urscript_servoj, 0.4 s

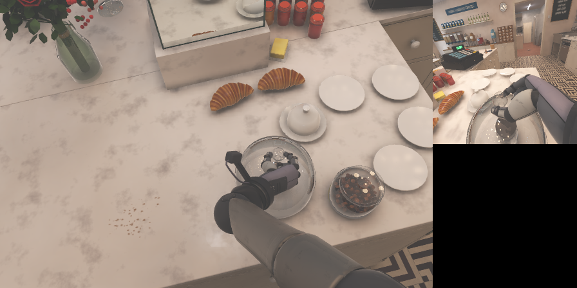R joints 150 -4 -13 109 116 64 20, 445 -399 180, 45 -70 -55, -84 -53 0, 13, tips 13 20 104, 13 54 105, 5 38 53, -9 36 47. Torso joints 740. Camera 327 -72 847, 33 -37 -87, -84 -54 -9
servoj([2.6169, -0.0718, -0.2319, 1.9011, 2.0303, 1.1215, 0.3466])
rq_move(213)
set_thumb([0.013, 0.020, 0.104])
set_index([0.013, 0.054, 0.105])
set_middle([0.005, 0.038, 0.053])
set_ring([-0.009, 0.036, 0.047])
set_torso([0.740])

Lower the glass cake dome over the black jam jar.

servoj([2.5748, -0.0702, -0.2386, 1.9243, 2.0088, 1.0881, 0.4087])
rq_move(255)
set_thumb([0.017, 0.048, 0.094])
set_index([0.018, 0.027, 0.093])
